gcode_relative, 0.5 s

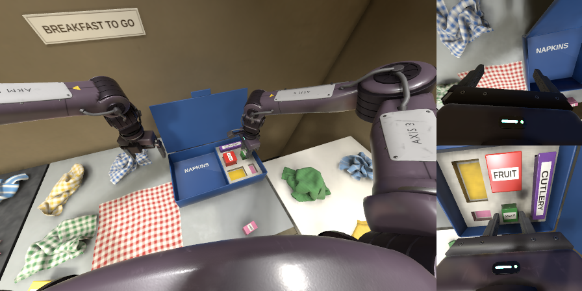R 523 -199 90, 0 0 -100, 98 18 1, 43. L 497 222 179, 0 0 -100, -9 -100 0, 110. Base. Head -8 52. Camera 131 -10 669, 61 -9 -79, -14 -99 0

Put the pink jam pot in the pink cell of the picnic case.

T1 G91 G1 X-1.2 Y0.4 Z15.1
T2 G91 G1 X-5.9 Y15.2 Z-2.0 A-0.1 B0.0 C-2.7 S110.0
